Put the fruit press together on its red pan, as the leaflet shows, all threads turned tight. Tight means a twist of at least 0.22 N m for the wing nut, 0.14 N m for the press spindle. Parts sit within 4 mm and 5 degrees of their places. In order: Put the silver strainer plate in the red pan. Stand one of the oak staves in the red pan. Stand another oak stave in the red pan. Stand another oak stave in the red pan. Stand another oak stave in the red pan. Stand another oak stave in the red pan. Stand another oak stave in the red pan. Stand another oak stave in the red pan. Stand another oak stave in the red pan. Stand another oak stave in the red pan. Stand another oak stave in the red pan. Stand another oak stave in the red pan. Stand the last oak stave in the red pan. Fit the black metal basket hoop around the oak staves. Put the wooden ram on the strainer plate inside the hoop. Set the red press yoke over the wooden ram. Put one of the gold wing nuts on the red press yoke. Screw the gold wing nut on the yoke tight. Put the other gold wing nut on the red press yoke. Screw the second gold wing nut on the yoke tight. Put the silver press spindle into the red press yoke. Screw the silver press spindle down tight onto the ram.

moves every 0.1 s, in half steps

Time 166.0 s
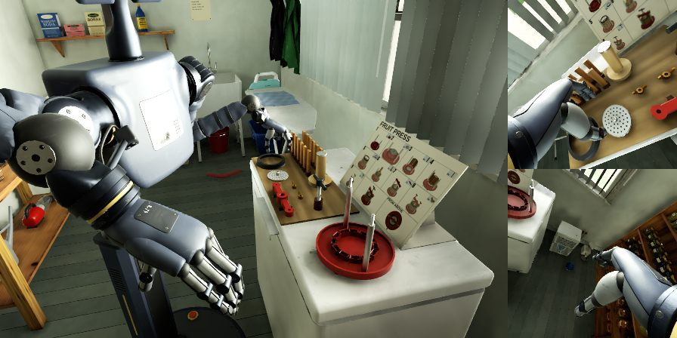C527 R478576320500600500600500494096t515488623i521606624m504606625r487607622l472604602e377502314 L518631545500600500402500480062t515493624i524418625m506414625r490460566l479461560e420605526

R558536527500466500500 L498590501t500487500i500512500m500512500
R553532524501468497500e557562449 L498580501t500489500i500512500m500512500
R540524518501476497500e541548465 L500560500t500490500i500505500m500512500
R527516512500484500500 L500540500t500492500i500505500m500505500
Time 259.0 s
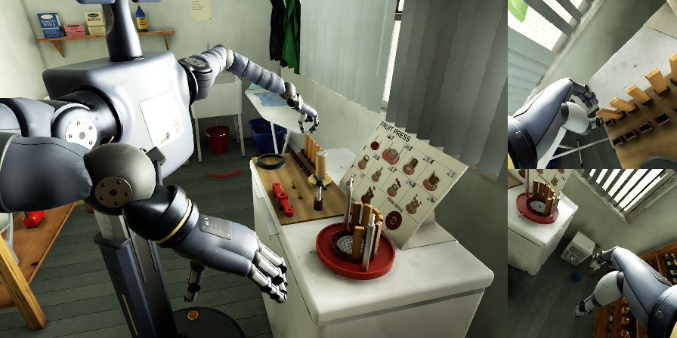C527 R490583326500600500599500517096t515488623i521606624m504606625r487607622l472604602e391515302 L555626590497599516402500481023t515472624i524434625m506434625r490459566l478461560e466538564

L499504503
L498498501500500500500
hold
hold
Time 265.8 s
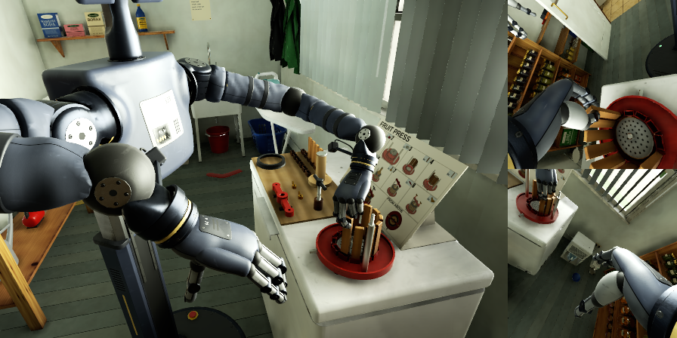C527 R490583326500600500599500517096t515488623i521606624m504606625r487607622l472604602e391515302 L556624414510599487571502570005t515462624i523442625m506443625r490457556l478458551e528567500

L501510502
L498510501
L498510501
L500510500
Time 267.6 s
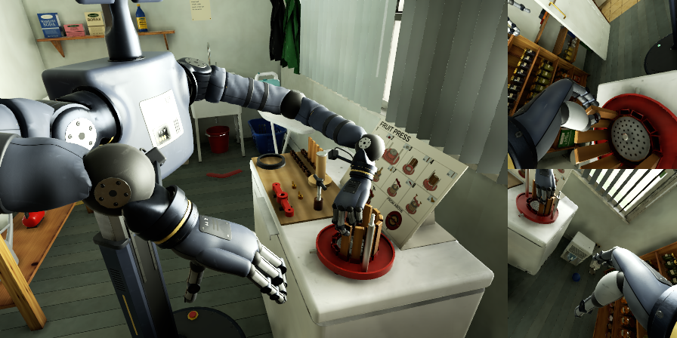C527 R490583326500600500599500517096t515488623i521606624m504606625r487607622l472604602e391515302 L556630414510599487571502570011t514465624i523439625m506440625r490457556l478458551e528569499

L501476502t500507500m500494500r500501504l500501504
L498454505498498501500l500501503
L493432522497488503500t501503500r500501507l501501506
L487418542498476507500l501501504
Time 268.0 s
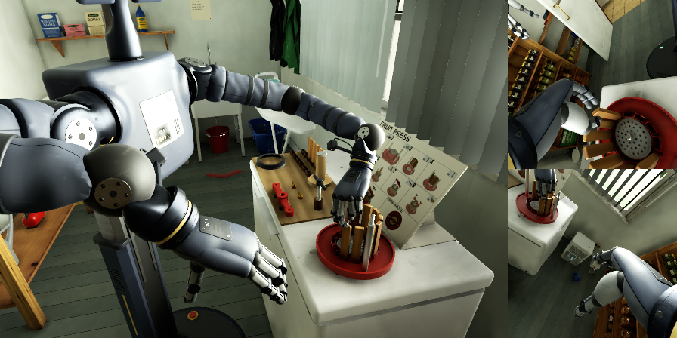C527 R490583325500600500599500517096t515488623i521606624m504606625r487607622l472604602e391515302 L555621416509599487569503573023t514472624i523434625m506434625r490459561l478460555e528565504

L485420562497468510500r500501505l501501504e480460589
L483428575495464510500r500500502
L482436582495464510500m501500500
L483440586495466510500r500500501
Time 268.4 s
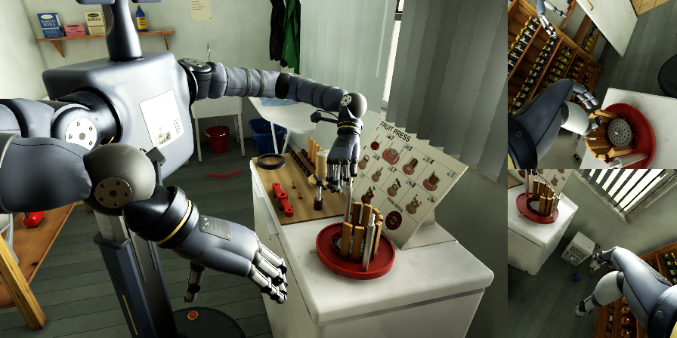C527 R490583326500600500599500517096t515488623i521606624m504606625r487607622l472604602e391515302 L551604432506599486547510588024t515473624i523434625m506434625r490459565l479461559e521557525

L484444590495466510500
L485446592495464510500
L486452596495464510500
L489456599495466510500
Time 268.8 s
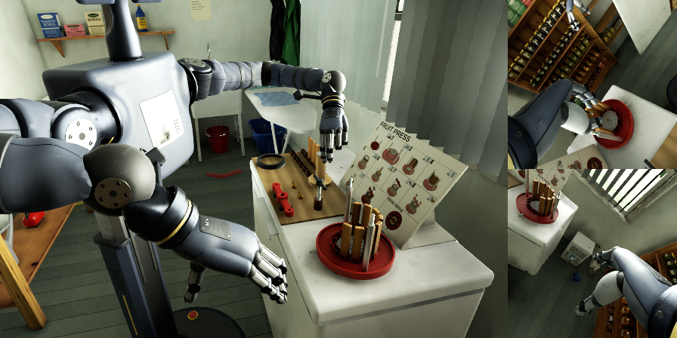C527 R490583326500600500599500517096t515488623i521606624m504606625r487607622l472604602e391515302 L548592452504598483520516597024t515473624i523434625m507434625r490460566l479461559e505550545

L492462600496466512500
L496466599498464511500
L498470600497464510500
L499472602495466510500
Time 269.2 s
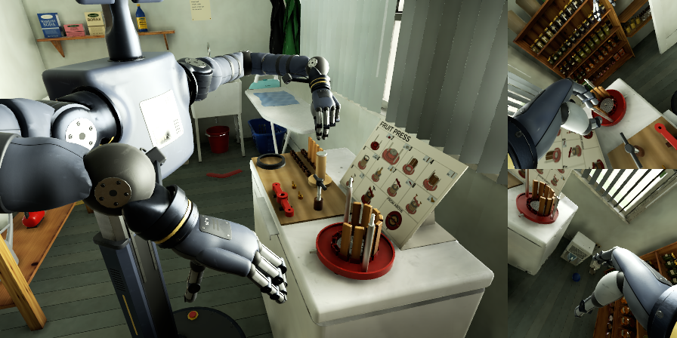C527 R490583326500600500599500517096t515488623i521606624m504606625r487607622l472604602e391515302 L546584475501598480492520598024t515473624i523434625m507434625r490460566l479461559e486542558

L500474606495466510500
L503478607497466510500e424474524
L503480607497464510500e430484518
L504482606497464510500e434480512
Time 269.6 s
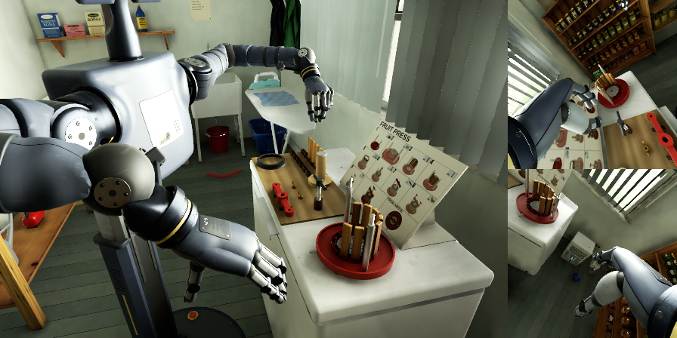C527 R489582326500600500599500517096t515488623i521606624m504606625r487607622l472604602e391515302 L546579498500597477464522591024t515473624i523434625m507434625r490460566l479461559e468536563

L504484606497464510500e446484508
L504484606495466510500e455488505
L506486606495466510500
L505494602497464510500
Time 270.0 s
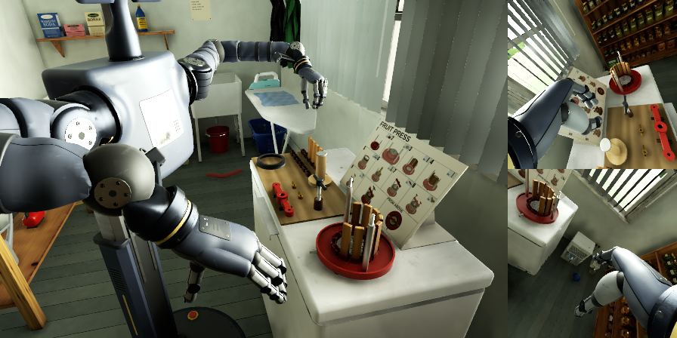C527 R489583326500600500599500517096t515488623i521606624m504606625r487607622l472604602e391515302 L547575522499596473440521577024t515473624i523434625m507434625r490460566l479461559e457533564

L506500597497464510500
L506510593497464510500
L508520586497466510500
L509530582497466510500
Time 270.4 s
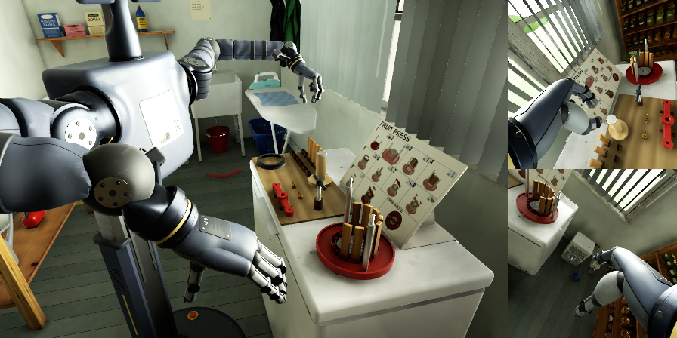C527 R489583326500600500599500517096t515488623i521606624m504606625r487607622l472604602e391515302 L548577543500595470420518557024t515473624i523434625m507434625r490460566l479461559e453531564

L511542576497464510500
L512552572497464510500
L512562566496464508500
L512570561496464508500
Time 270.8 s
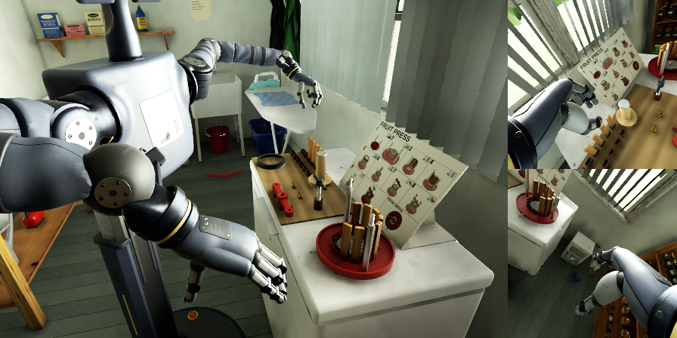C527 R490583326500600500599500517096t515488623i521606624m504606625r487607622l472604602e391515302 L551589559502594467406513532024t515473624i523434625m507434625r490460566l479461559e454532564

L514578554497464510500e518526502
L514586552497464510500e520532502
L516588552497464510500e523534500
L516588552497464510500e528538501
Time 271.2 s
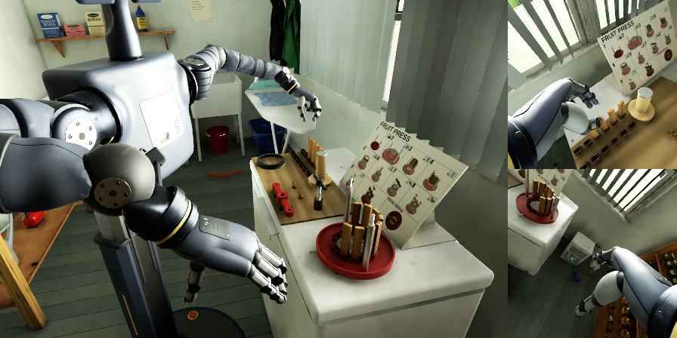C527 R490582326500600500599500517096t515488623i521606624m504606625r487607622l472604602e391515302 L554607571505593464400506504024t515473624i523434625m507434625r490460566l479461559e458538565

Re500498500 L514586548496466508500e531540498
L512580542496470508500e535528492
L510562528499480504500e533516493
L503544516501490504500
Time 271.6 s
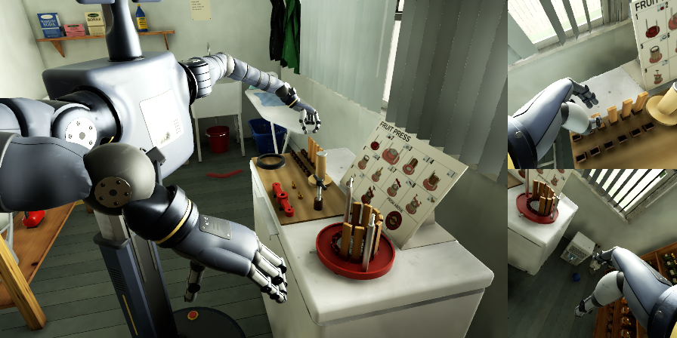C527 R490583326500600500599500517096t515488623i521606624m504606625r487607622l472604602e391515302 L557624580508593463402501482024t515473624i523434625m507434625r490460566l479461559e466545564

L500522506501496502500
L500506500
hold
hold
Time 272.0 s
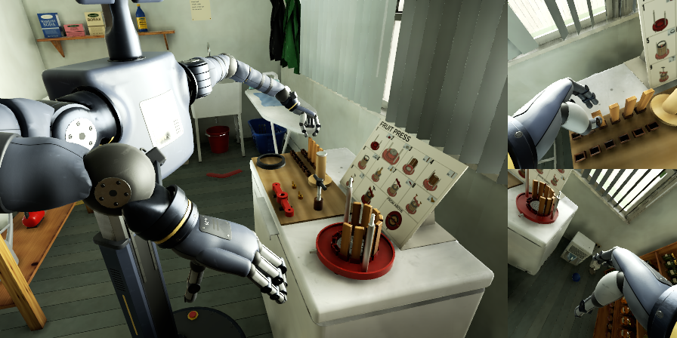C527 R489582326500600500599500517096t515488623i521606624m504606625r487607622l472604602e391515302 L557627581508593463402500481024t515473624i523434625m507434625r490460566l479461559e468546563

L500516500500498500500t500495500i501504500m500504500
L500534500i501505500m500505500e511520496
L500536500t500495500i500505500e511524496
L500526500t500495500i500505500m500505500
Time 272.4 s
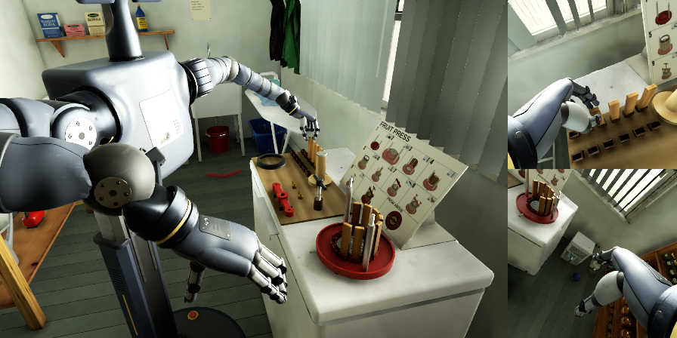C527 R490583326500600500599500517096t515488623i521606624m504606625r487607622l472604602e391515302 L557633581508593463402500480015t515468625i524438625m507438625r490460566l479461559e470549563

L497516499t500495500i500505500m500505500
Lt500495500i500505500m500505500
Lt500495500i500506500m500505500
Lt500497499i499502499m499501499
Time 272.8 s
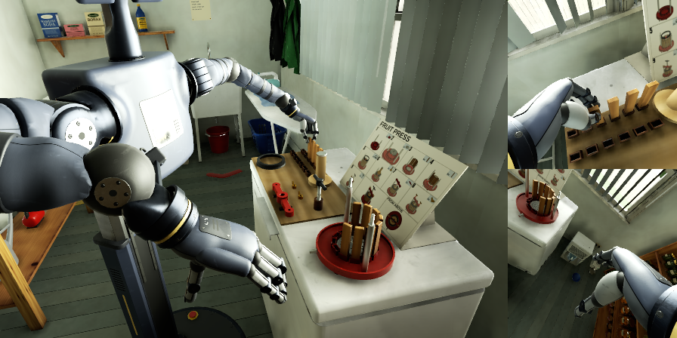C527 R489583326500600500599500517096t515488623i521606624m504606625r487607622l472604602e391515302 L557635581508593463402500480007t515465625i524443626m507443626r490460566l479461559e471549562

Lt501490496i499504498m499503498r500500498l500500499
Lt501484494i498506497m499506497r500500497l500500497
Lt502483494m500507497l501500497
Li498508497r500500497
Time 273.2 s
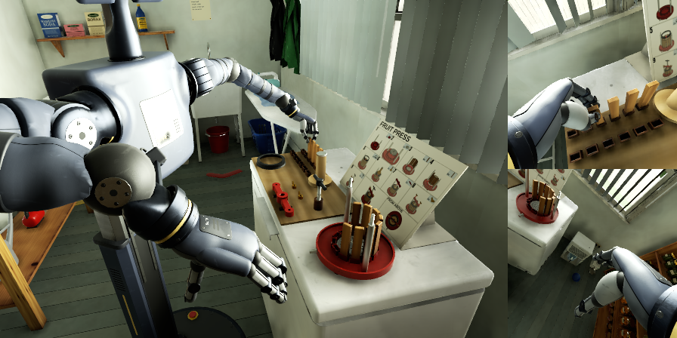C527 R490583326500600500599500517096t515488623i521606624m504606625r487607622l472604602e391515302 L557635581508593463402500480005t515463624i524443625m506443625r490460564l479461557e471549562

L500496500t502485495m500508497r500500497l501499498
L500478500l500500498
L497458497r500500497l500500498
L480440484l500500498e441486514
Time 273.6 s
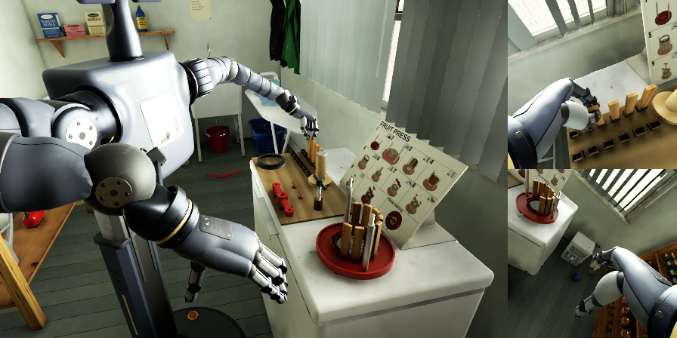C527 R490583326500600500599500517096t515488623i521606624m504606625r487607622l472604602e391515302 L557630581508593463402500480005t515463624i523443625m507443625r490460561l479461554e468548563

L463428466e416476514
L454426450500498500500m499507496r500499497l500499498
L455432435
L468446418
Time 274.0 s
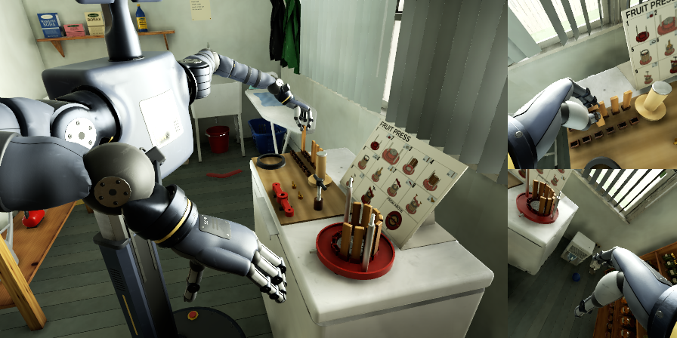C527 R489582326500600500599500517096t515488623i521606624m504606625r487607622l472604602e391515302 L547615570508593464402500479005t515463624i523443625m507443625r490459557l479460552e450539565

L484458404499500498500
L497468398499498498500r499499499l500499499
L501476398498498501500
L504482408
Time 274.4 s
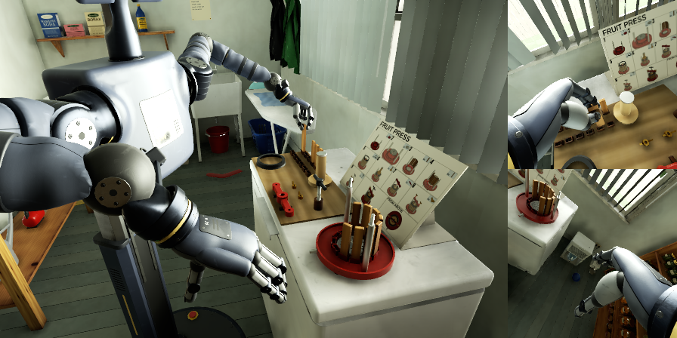C527 R490583326500600500599500517096t515488623i521606624m504606625r487607622l472604602e391515302 L546607549509593465403501478005t515463624i523443625m507443625r490458556l478459551e448524563

L506486420t501485495r500498499e540448486
L506490426498498501500e538460487
L505492428e527476491
L505492433e510512503
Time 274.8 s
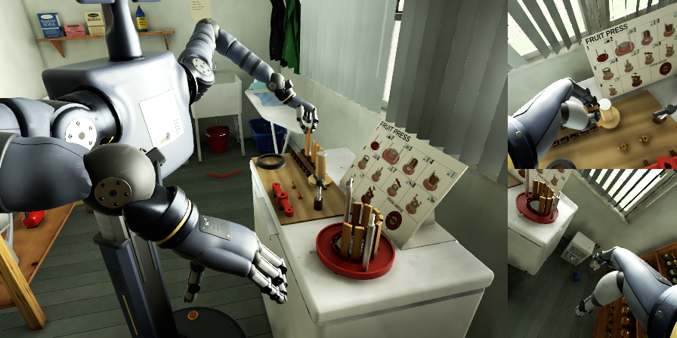C527 R490583326500600500599500517096t515488623i521606624m504606625r487607622l472604602e391515302 L547605532509593464403501477005t515463624i523443625m507443625r490457556l478459551e455515560

L507492434e499534511
L507490422e506548513
L508490404
L509488397500498500500
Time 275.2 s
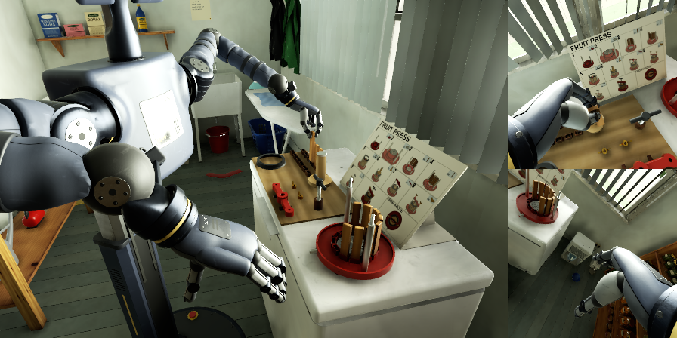C527 R489582326500600500599500517096t515488623i521606624m504606625r487607622l472604602e391515302 L549602514509593464403501477005t515463624i523443625m507443625r490457556l478459551e457525563

L506490394
L504492393500498500500
L504494393
L500496394
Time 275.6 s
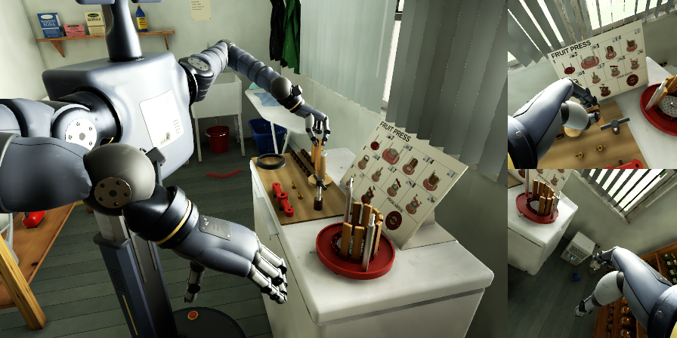C527 R489583326500600500599500517096t515488623i521606624m504606625r487607622l472604602e391515302 L550601490510593464403501475005t515463624i523443625m507443625r490457556l478459551e472535562

L498498395499498498500
L498502395
L498506395
L498512395e599560432
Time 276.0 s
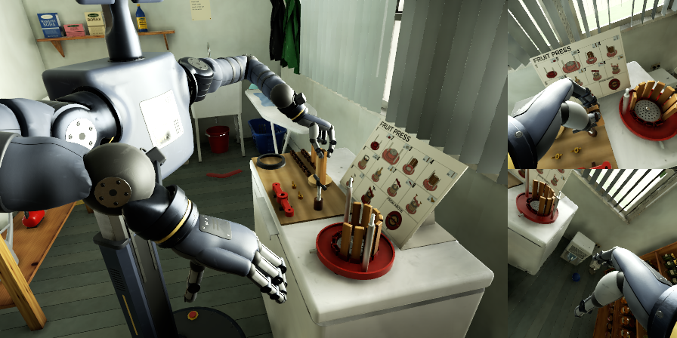C527 R490583326500600500599500517096t515488623i521606624m504606625r487607622l472604602e391515302 L550601466511593464403502474005t515463624i523443625m507443625r490457556l478459551e493548554

L498518395500498500500e597560418
L501524398e587558409
L502532400500498500500e575556405
L503540402e563554405
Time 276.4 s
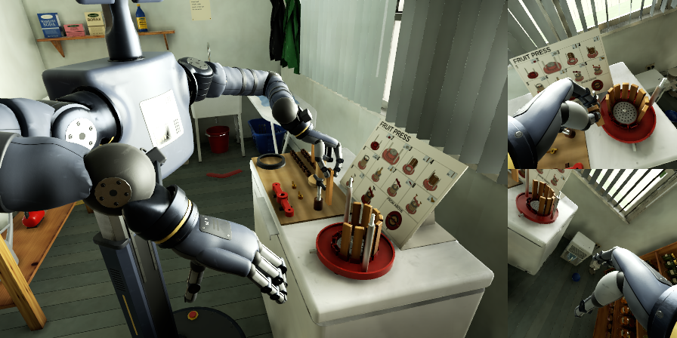C527 R490583326500600500599500517096t515488623i521606624m504606625r487607622l472604602e391515302 L550605446512593464404502473005t515463624i523443625m507443625r490457556l478459551e513561535

L504548406e548552405
L506550413500498500500e537548409
L507548422e527542417
L503544446
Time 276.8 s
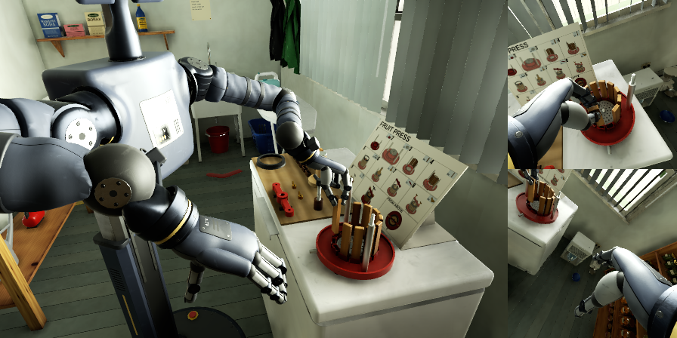C527 R490583326500600500599500517096t515488623i521606624m504606625r487607622l472604602e391515302 L552617424512593465404501472005t515463624i523443625m507443625r490457556l478459551e521572515

L500536477
L498522494
hold
L501500502
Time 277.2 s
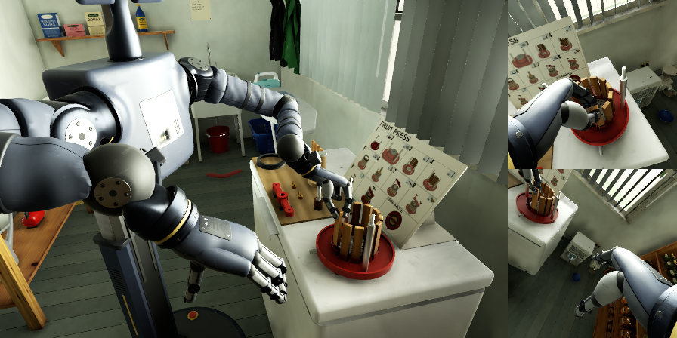C527 R490583326500600500599500517096t515488623i521606624m504606625r487607622l472604602e391515302 L552622420512593465404502472005t515463624i523443625m507443625r490457556l478459551e521575511

hold
hold
L500504500
L503508501498500501500
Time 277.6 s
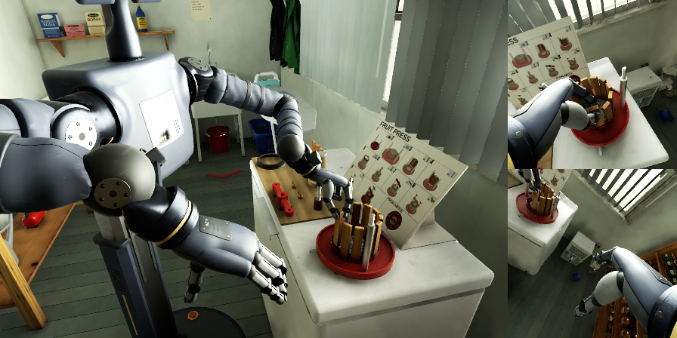C527 R490583326500600500599500517096t515488623i521606624m504606625r487607622l472604602e391515302 L552623420512593464404502472005t515463624i523443625m507443625r490457556l478459551e521575511

L503510501496500501500
L503510501
L502510499
L500510500
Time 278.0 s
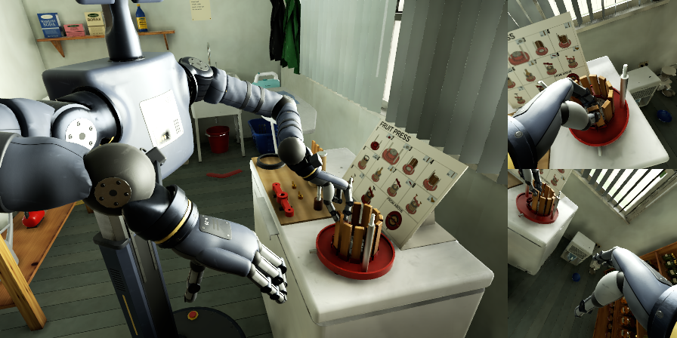C527 R490583326500600500599500517096t515488623i521606624m504606625r487607622l472604602e391515302 L552625421511592463404501472005t515463624i523443625m507443625r490457556l478459551e521576512

L500512500
L500512500
L498510501
L498510501
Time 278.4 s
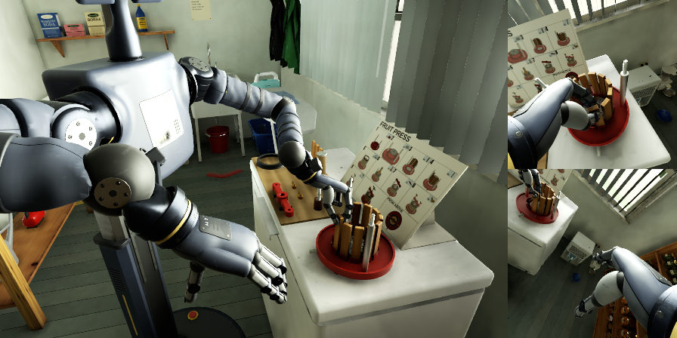C527 R490583326500600500599500517096t515488623i521606624m504606625r487607622l472604602e391515302 L552628420512592463404501472005t515463624i523443625m507443625r490457556l478459551e520577512

L500512500
L500510500t500485495i499507498
L500506500
hold
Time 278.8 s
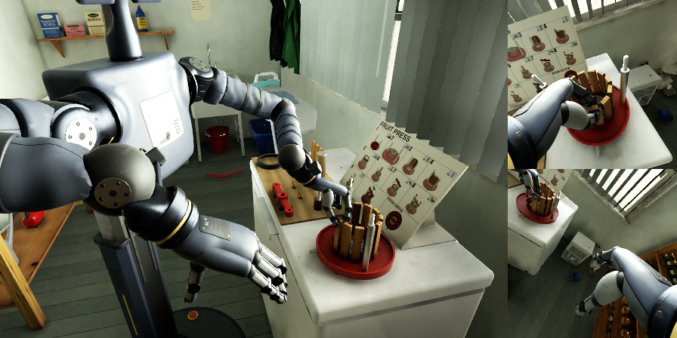C527 R490583326500600500599500517096t515488623i521606624m504606625r487607622l472604602e391515302 L552630420512592463404501472005t515463624i523443626m507443625r490457556l478459551e520578512

hold
L500502500t500487496i499506498
Lt500495498i500502499m500503499
Lt500501500i500499500m500499500
L500500500t500502500i500498500m500498500
L500498500t500503500i500497500m500497500
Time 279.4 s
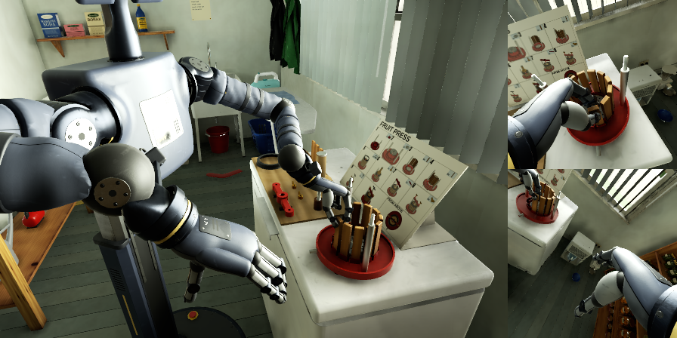C527 R489583326500600500599500517096t515488623i521606624m504606625r487607622l472604602e391515302 L552630420512592463404501472008t515465624i524442626m507442625r490457556l478459551e520578512

L500494500t500504500i500496500m500496500
L501478502t500507500i500492500m500493500r500502504l500500502e507484502
L500460506500502500500r500501503l500501503
L495444529504506501500i500496500r500502507l501502506
